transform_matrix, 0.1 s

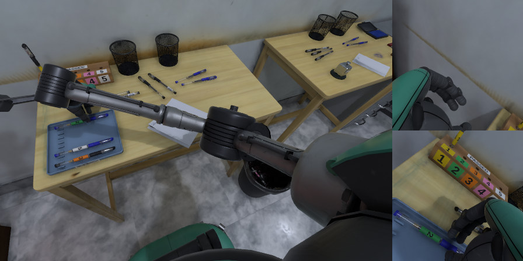R 578 104 789, 1 2 -100, 100 1 1, 16, tips 15 31 125, 24 62 126, 7 62 126, -10 41 66, -22 39 60. L 606 310 923, 66 -39 -64, -50 -86 1, 24, tips 15 -27 124, 23 -66 125, 7 -66 125, -10 -40 66, -22 -39 59. Base. Head -24 46. Camera 151 -33 1228, 49 -28 -83, -40 -91 8
right matrix: -0.011 1.000 0.005 0.578 1.000 0.011 0.015 0.104 0.015 0.006 -1.000 0.789; gripper: 0.016; thumb: 0.015 0.031 0.125; index: 0.024 0.062 0.126; middle: 0.007 0.062 0.126; ring: -0.010 0.041 0.066; little: -0.022 0.039 0.060
left matrix: 0.557 -0.502 0.662 0.606 -0.314 -0.865 -0.391 0.310 0.769 0.010 -0.639 0.923; gripper: 0.024; thumb: 0.015 -0.027 0.124; index: 0.023 -0.066 0.125; middle: 0.007 -0.066 0.125; ring: -0.010 -0.040 0.066; little: -0.022 -0.039 0.059
base: 0.000 0.000 0.000
head: -0.418 0.805

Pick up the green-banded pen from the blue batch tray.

right matrix: 0.015 1.000 0.001 0.578 1.000 -0.015 0.027 0.102 0.027 0.001 -1.000 0.783; thumb: 0.015 0.030 0.125; little: -0.021 0.039 0.060
left matrix: 0.557 -0.502 0.662 0.606 -0.314 -0.865 -0.392 0.310 0.769 0.010 -0.639 0.924; thumb: 0.015 -0.027 0.125; ring: -0.010 -0.040 0.065; little: -0.021 -0.040 0.059
head: -0.417 0.803
